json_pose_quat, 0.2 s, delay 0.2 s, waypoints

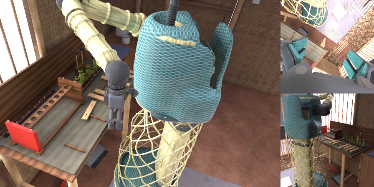R 267 351 418, 0 0 -100, 0 100 0, 112. Base. Camera 234 981 1084, -7 -77 -64, -99 0 10
{"arm": {"position": [0.267, 0.351, 0.418], "rotation": [0.001, -0.001, -1.000, -0.001], "gripper": 0.112}, "base": [0.000, 0.000, 0.000]}

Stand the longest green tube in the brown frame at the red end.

{"arm": {"position": [0.267, 0.352, 0.419], "rotation": [0.000, -0.001, -1.000, -0.001]}, "base": [0.000, 0.000, -0.176]}
